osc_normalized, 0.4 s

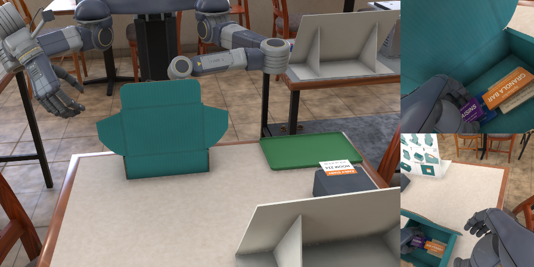R 573 -195 1010, -36 57 -74, 91 6 -41, 54, tips 15 12 124, 21 81 125, 4 81 125, -12 82 122, -27 84 109. L 506 52 789, 0 -1 -100, -100 -1 0, 36, tips 15 -17 125, 21 -69 126, 4 -68 125, -13 -66 122, -28 -65 109. Base. Camera 1527 30 1428, -86 7 -50, 10 99 -4

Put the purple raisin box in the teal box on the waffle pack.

[0.000, 0.000, 0.000, 0.000, 0.000, 0.000, -0.11, 0.000, 0.000, 0.000, 0.000, 0.000, 0.000, 0.000, 0.000, 0.000, 0.000, 0.000, 0.000, 0.000, 0.000, 0.000, 0.000, 0.000, 0.000, 0.000, 0.000, 0.000, 0.05, 0.007, 0.033, 0.002, 0.001, -0.042, 0.001, 0.000, -0.040, 0.002, -0.001, -0.039, 0.000, 0.000, -0.033, 0.000, 0.000, 0.000, 0.000]
